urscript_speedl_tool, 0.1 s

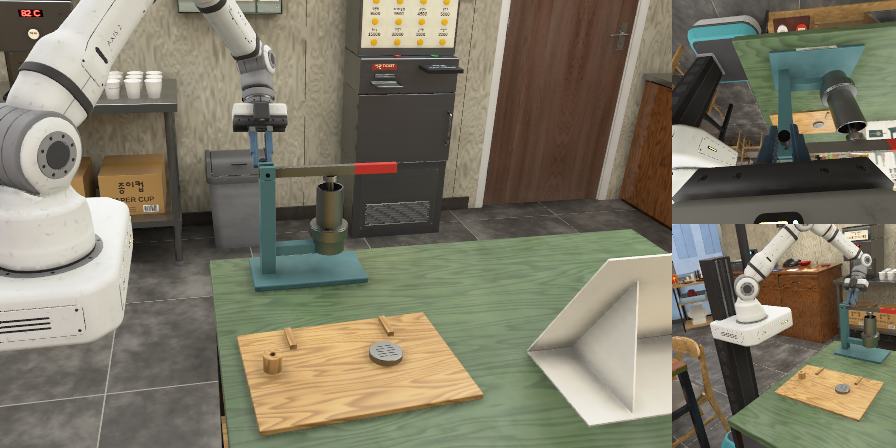R -139 430 1260, 11 80 -59, 97 3 22, 16. Base. Camera 1465, 1 41 91, 100 -3 0

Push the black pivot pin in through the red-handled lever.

speedl(in_tool([-0.021, 0.002, 0.015, 0.00, 0.00, 0.00]), a=5)
rq_move(255)
set_base([0.000, 0.000, 0.00])
